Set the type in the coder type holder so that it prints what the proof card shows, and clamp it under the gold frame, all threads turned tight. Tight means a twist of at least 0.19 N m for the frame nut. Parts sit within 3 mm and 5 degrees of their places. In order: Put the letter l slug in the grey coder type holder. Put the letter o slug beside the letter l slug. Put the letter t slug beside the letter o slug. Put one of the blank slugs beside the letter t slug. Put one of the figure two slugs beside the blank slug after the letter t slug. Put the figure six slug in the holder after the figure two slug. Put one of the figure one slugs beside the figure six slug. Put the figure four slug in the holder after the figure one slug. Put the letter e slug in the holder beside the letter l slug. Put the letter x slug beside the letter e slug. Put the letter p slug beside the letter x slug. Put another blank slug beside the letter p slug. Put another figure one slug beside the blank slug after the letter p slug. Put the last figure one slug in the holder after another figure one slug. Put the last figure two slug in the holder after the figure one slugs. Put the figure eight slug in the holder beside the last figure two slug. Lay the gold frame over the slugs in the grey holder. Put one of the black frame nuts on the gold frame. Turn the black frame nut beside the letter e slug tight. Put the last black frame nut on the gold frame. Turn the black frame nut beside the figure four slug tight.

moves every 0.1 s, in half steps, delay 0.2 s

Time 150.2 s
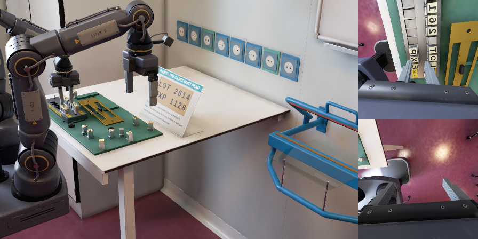C524 R473625559500600500561500421110e401591542 L385690701500600500593500538028e327590669

L606500422498596498500
L608498422498596498500
L610498421500598500500
L607500424500596500500
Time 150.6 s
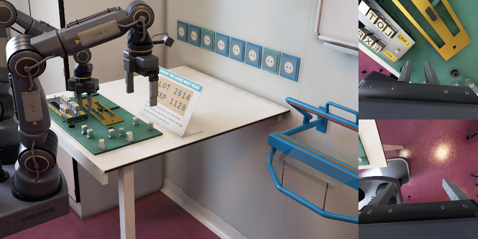C524 R473626559500600500561500421110e401591542 L408690685500600500596501471028e344590665

L608500422498596500500e588526482
L603502426498592498500
L585510439498576498500
L557516459500554498500
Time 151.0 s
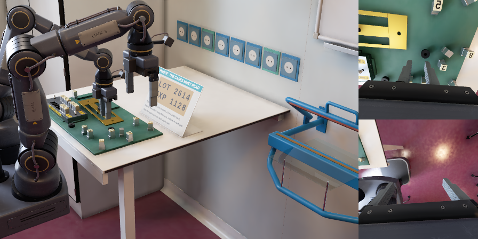C524 R473626559500600500561500421110e401591542 L431690669499600500554501416028e363594662

L527512482500528498500
L509504493
hold
hold
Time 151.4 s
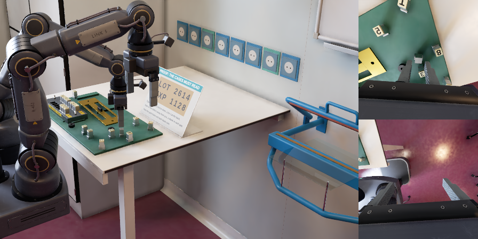C524 R473626559500600500561500421110e401591542 L445693659499600500515500401028e374599660

hold
hold
L495498503
hold
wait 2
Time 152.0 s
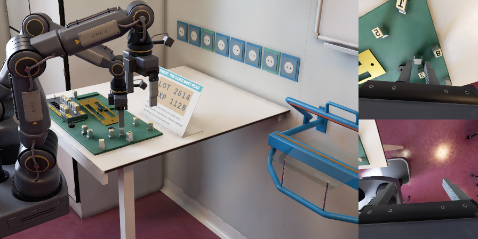C524 R473626559500600500561500421110e401591542 L445693659500600500515500401028e374599660

L496520501
L496540501
L496542499
L498528500
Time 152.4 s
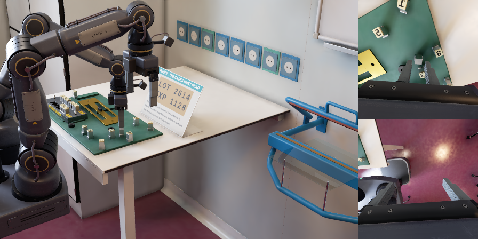C524 R473626559500600500561500421110e401591542 L444694660500600500516500401028e374600660

hold
hold
hold
L498500500500500500482
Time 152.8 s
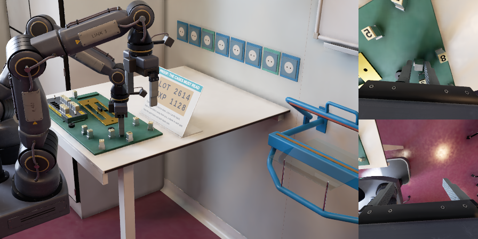C524 R473626559500600500561500421110e401591542 L444701660500600500516500401028e377601661

hold
hold
hold
hold
hold
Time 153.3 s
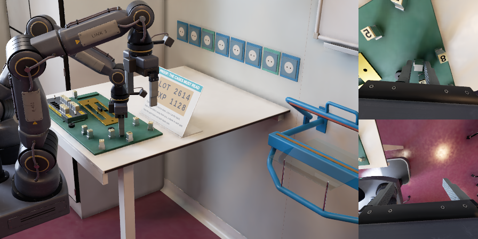C524 R473626559500600500561500421110e401591542 L444701660500600500516500401019e377601661

hold
hold
L498476502
L496448501
L489420504498504500500
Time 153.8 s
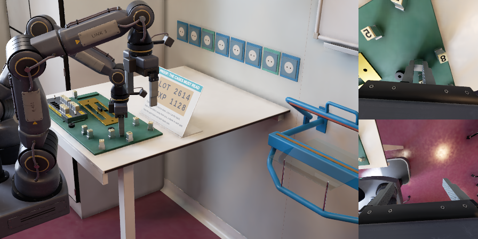C524 R473626559500600500561500421110e401591542 L444700660500600500516500401017e377601661

L480412513500508500500
L461436528500516500500
L441476541500524500500
L415496561500536500500
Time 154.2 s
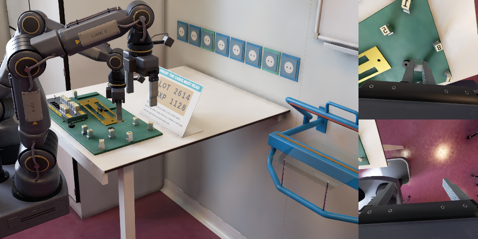C524 R473626559500600500561500421110e401591542 L442685662500600500512500401017e370598662

L397500574500544500500
L390498577500546500500
L388498577500546500500
L390498577500546502500
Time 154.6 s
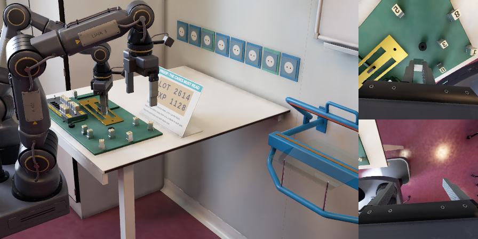C524 R473625559500600500561500421110e401591542 L421684677501600500481500402017e350592671

L390500579502548502500
L390500579502548502500
L391498575500546500500
L395498572500544500500
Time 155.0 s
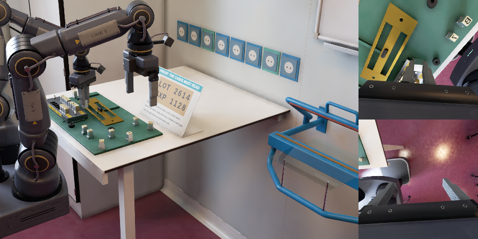C524 R473625559500600500561500421110e401591542 L399684693500600500449500414017e331592674

L404498568502540500500
L424500555502532502500
L443500541500526502500
L461498526500518500500
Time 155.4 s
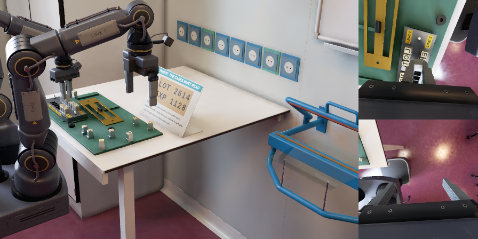C524 R473625559500600500561500421110e401591542 L381684706501600500429500430017e320592672

L475498516502510500500
L487504508502506500500
L493514505
L496532501
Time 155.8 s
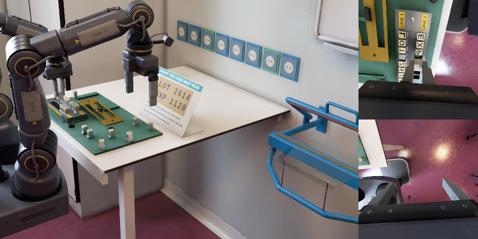C524 R473625559500600500561500421110e401591542 L374684711500600500421500439017e315592670

L498544500
L498540500
L498528500
L498514500
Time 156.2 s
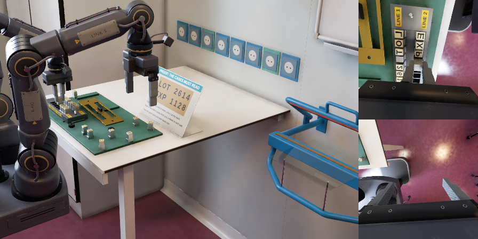C524 R473625559500600500561500421110e401591542 L373691711500600500421500439017e318592672

hold
hold
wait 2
L500498498
hold
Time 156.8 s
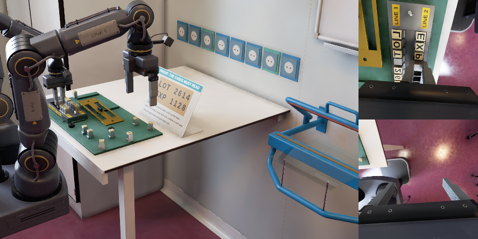C524 R473625559500600500561500421110e401591542 L373694711500600500421500439017e320592673

L500500498
L500500498
hold
hold
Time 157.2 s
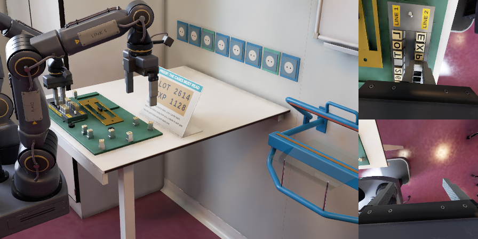C524 R473625559500600500561500421110e401591542 L374694711500600500421500439017e320592673

hold
L498500500
L498502498
L498506498
L498510500
L498512500
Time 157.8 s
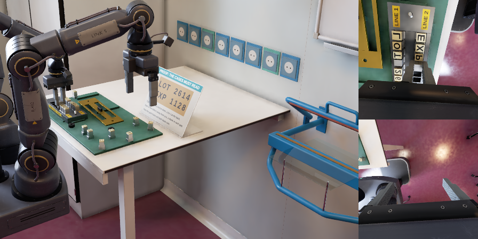C524 R473625559500600500561500421110e401591542 L374695711500600500421500439017e321592673

L498512500
L498510500
L498508500
hold
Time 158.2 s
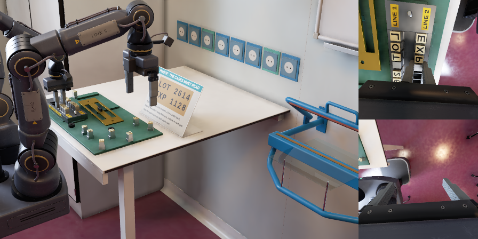C524 R473625559500600500561500421110e401591542 L374697711500600500421500439017e322592674

hold
hold
L498500498500500500511
hold
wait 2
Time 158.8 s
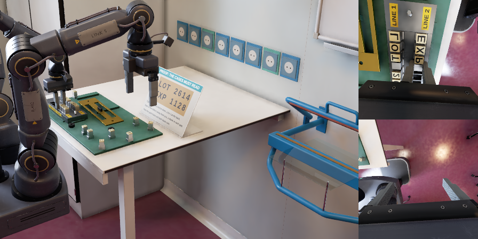C524 R473625559500600500561500421110e401591542 L374698711500600500421500439017e322592674

hold
hold
L498476500
L498454500
L498454500
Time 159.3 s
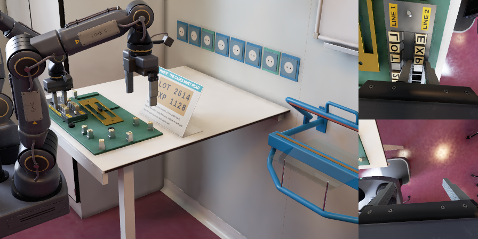C524 R473625559500600500561500421110e401591542 L374698711500600500421500439028e322592674

L502472498500498500500
L519488493500486500500
L541496482500470500500
L574500471498448500500
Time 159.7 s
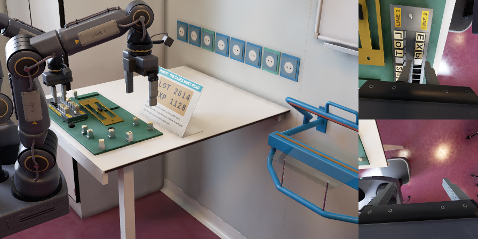C524 R473625559500600500561500421110e401591542 L374690711500600500422500438028e319592672

L599498461500430500500
L615498456500418500500e588500510
L623500451500412500500
L623500451500410498500
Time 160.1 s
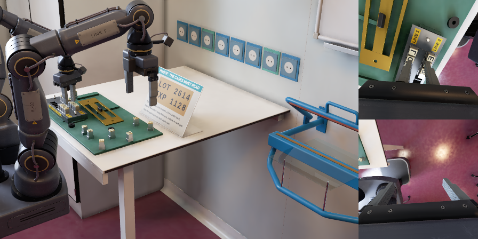C524 R473625559500600500561500421110e401591542 L388690706500600500446500416028e327592675

L625500451500410498500
L623498451500410498500
L621498453500410498500
L621498455500410498500
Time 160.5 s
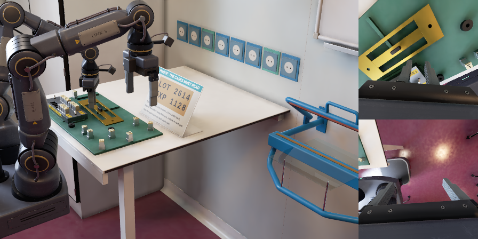C524 R473625559500600500561500421110e401591542 L414690696500600500506500400028e349593674

L623500453500410498500
L623500453500410498500
L623500453500410498500
L617500456498416498500
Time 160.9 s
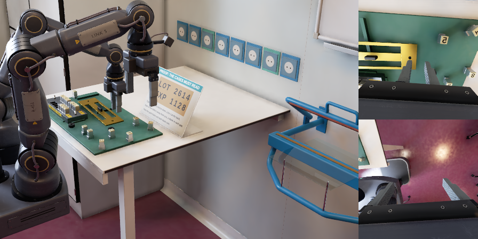C524 R473626559500600500561500421110e401591542 L443690685500600501571501429028e376602664

L602502460498424498500
L578510470500440498500
L550516480500462498500
L524512492500480498500
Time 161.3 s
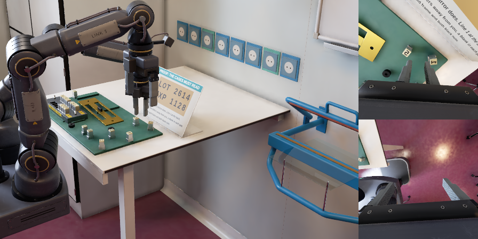C524 R473626559500600500561500421110e401591542 L466690676499600500598501480028e394614656

hold
hold
hold
hold
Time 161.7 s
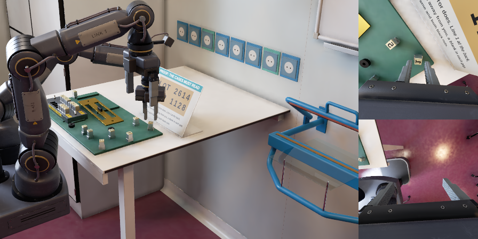C524 R473626559500600500561500421110e401591542 L471693674500600500600500493028e397618655

hold
hold
L495498503
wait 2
L498498500
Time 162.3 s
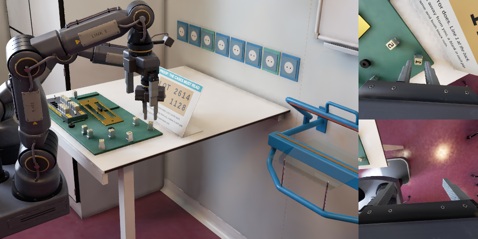C524 R473626559500600500561500421110e401591542 L471693674500600500600500492028e396617656

hold
L498510500
L498532500500502500500
L496542499
L498536500500502500500
L498520500
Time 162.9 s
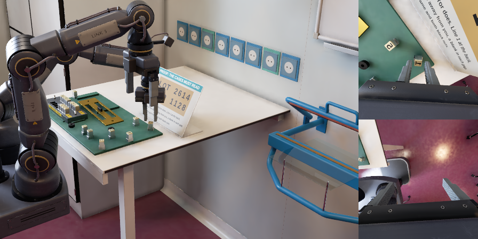C524 R473626559500600500561500421110e401591542 L471697674500600500600500492028e398619656

hold
hold
hold
L498498502500500500482
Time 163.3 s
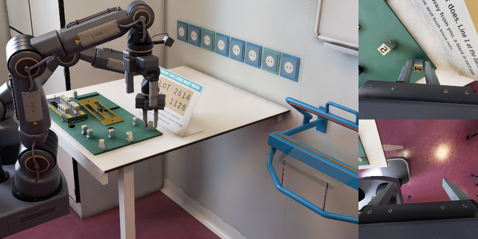C524 R473626559500600500561500421110e401591542 L471701674500600500600500491028e398620656

hold
hold
hold
hold
hold
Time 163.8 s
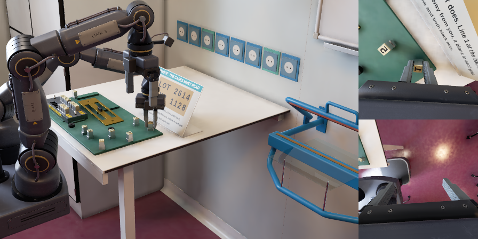C524 R473626559500600500561500421110e401591542 L472701674500600500600500491017e398620656

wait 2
L496474499
L494448501
L489420504
L479414507500496500500e476472496
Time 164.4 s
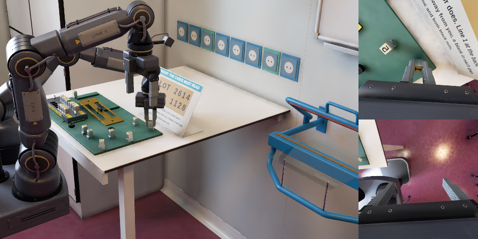C524 R473626559500600500561500421110e401591542 L471696674500600500600500491017e397618656

L459436516500492500500e464460496
L435474524500486500500e453452501
L409496538500480500500e436444508
L389498545500478500500e423440510
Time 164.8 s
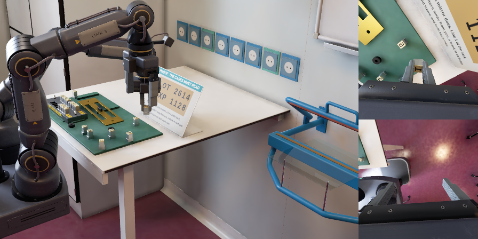C524 R473626559500600500561500421110e401591542 L464684677500600500600500497017e390610655

L381498548500476500500
L379498549500476500500
L383498548500476502500
L379498549500474502500
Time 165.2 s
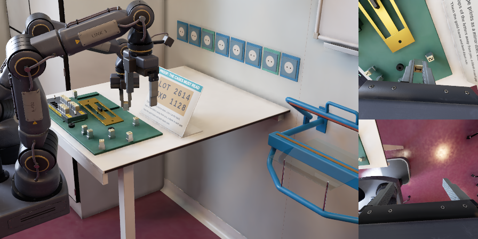C524 R473625559500600500561500421110e401591542 L444684685501600500599499511017e377600657

L381498548500476500500
L381498548500476500500
L383498548500476502500
L381498548500474502500
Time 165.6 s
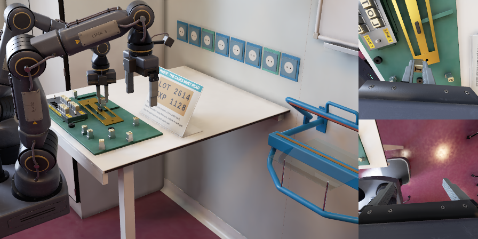C524 R473625559500600500561500421110e401591542 L416684697501600500595499531017e354591662

L381500548500474500500
L383498548500476500500
L389498545500478502500
L398498542502480502500
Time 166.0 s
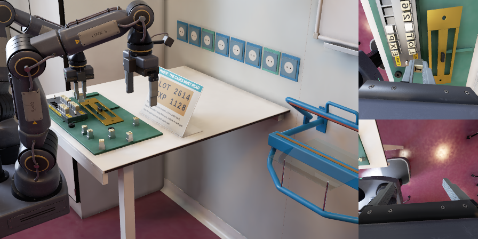C524 R473625559500600500561500421110e401591542 L392684706501600500588499547017e335589666

L418498533502484502500
L437498524500486502500
L459498518500490500500
L474500510502494500500
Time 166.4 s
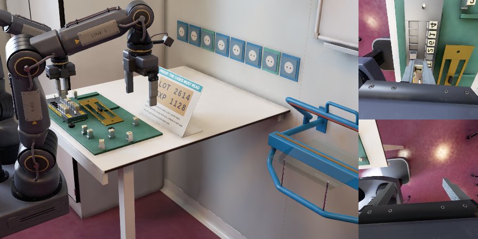C524 R473625559500600500561500421110e401591542 L375684713500600500582500557017e322591669

L485504506
L491512503
L496530501
L498544500
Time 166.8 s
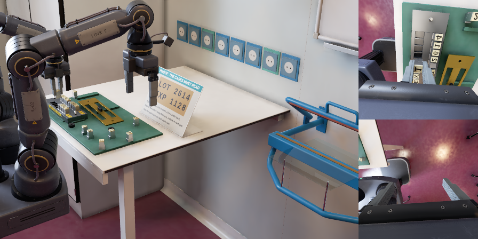C524 R473625559500600500561500421110e401591542 L370685715500600500580500560017e317592670

L498542500
L498530500500498500500
L498514500
hold
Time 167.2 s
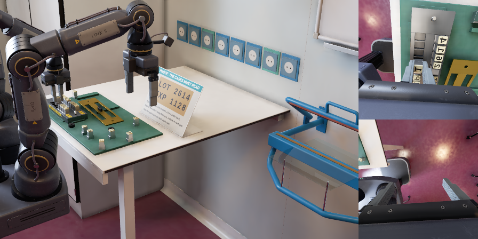C524 R473625559500600500561500421110e401591542 L370693715500600500580500561017e325590669

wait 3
L500498498
L501498496
hold
L500500498
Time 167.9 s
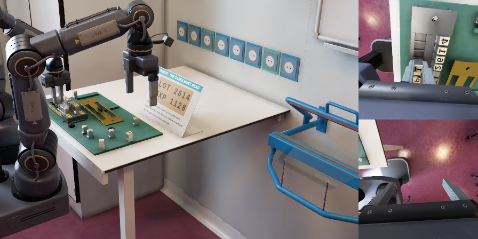C524 R473625559500600500561500421110e401591542 L370694715500600500579500561017e326590669

hold
hold
L498500500
L498502500
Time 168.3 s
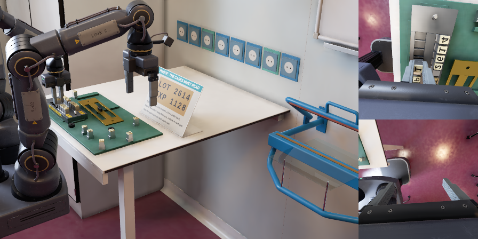C524 R473625559500600500561500421110e401591542 L371694715500600500579500561017e326590669

L498504500
L498508500
L498510500
L498512500
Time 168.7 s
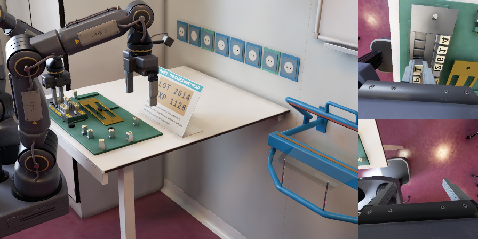C524 R473625559500600500561500421110e401591542 L371695715500600500579500561017e327590669

L498512500
L498510500e517500497
hold
hold
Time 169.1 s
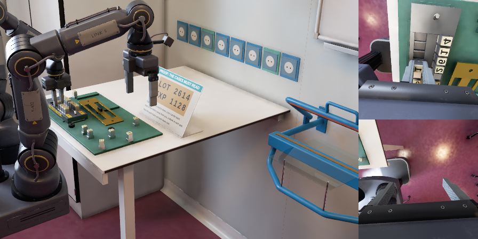C524 R473625559500600500561500421110e401591542 L371697715500600500579500561017e329590670

hold
L498500500500500500511
hold
hold
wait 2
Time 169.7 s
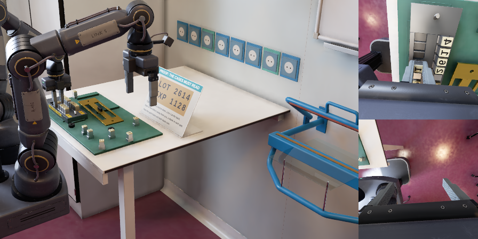C524 R473625559500600500561500421110e401591542 L371698715500600500579500561017e331590669

hold
L498476498
L501450496500502498500
L511430484500504498500
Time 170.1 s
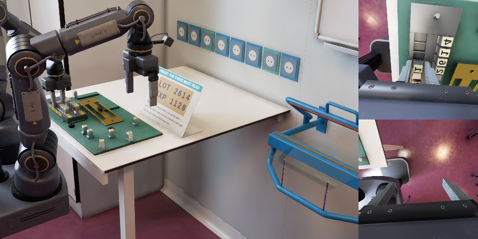C524 R473625559500600500561500421110e401591542 L371698715499600500579500561028e331590669

L524426465500506500500
L542450438500510502500
L556480418500514502500
L569498402500516500500
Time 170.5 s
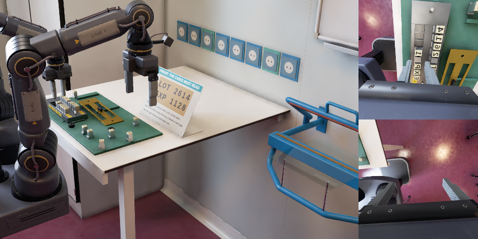C524 R473625559500600500561500421110e401591542 L374684710501600500581499558028e317592670

L571500396500518500500
L572500394498518500500
L572500394498518500500
L571500398498518498500e564486458
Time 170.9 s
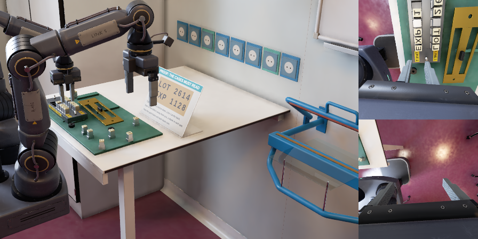C524 R473625559500600500561500421110e401591542 L390683688499600501589500546028e323590667

L574498394498518498500e569488450
L573498396498518500500e567494448
L573500396500518500500
L571504398500518498500
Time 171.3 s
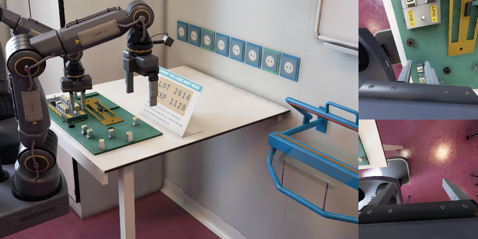C524 R473625559500600500561500421110e401591542 L404683669500600500593500536028e333588660

L571510400498518498500
L571528398498518500500
L569544402498516500500
L556542420498514498500
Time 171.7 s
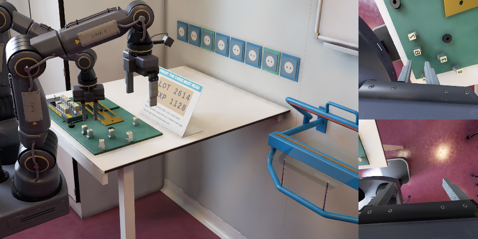C524 R473625559500600500561500421110e401591542 L421686645499600501597501522028e352590645

L537528447498510498500
L521514473
hold
hold
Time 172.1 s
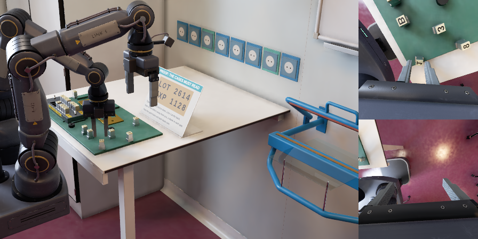C524 R473626559500600500561500421110e401591542 L430693632500600500599500515028e363594638

hold
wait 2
L496498501
hold
hold
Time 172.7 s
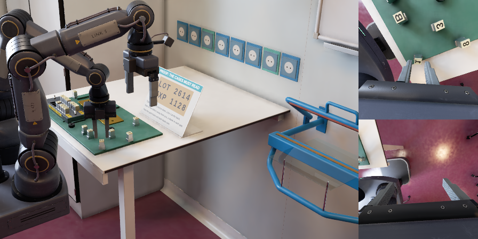C524 R473626559500600500561500421110e401591542 L430693632500600500599500515028e363593638

L498500502
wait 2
L496520501
L496540501
L498542500
